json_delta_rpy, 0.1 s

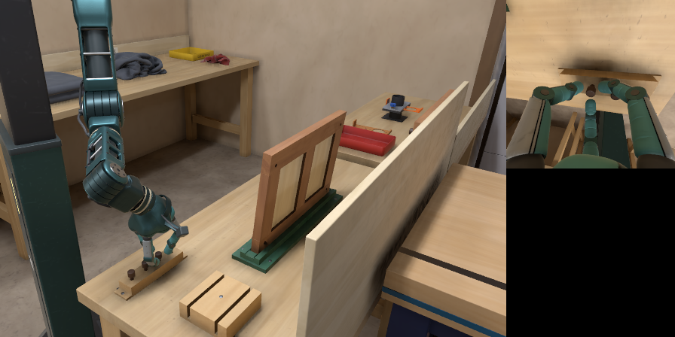R 54 -351 831, 14 15 -98, -98 19 -11, 28, tips 0 -22 152, 20 11 152, -19 11 153. Base. Camera -242 -1106 1422, 54 73 -43, 81 -58 3

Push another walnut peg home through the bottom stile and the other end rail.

{"arm": {"position": {"x": 0.4, "y": 0.3, "z": 0.2}}}
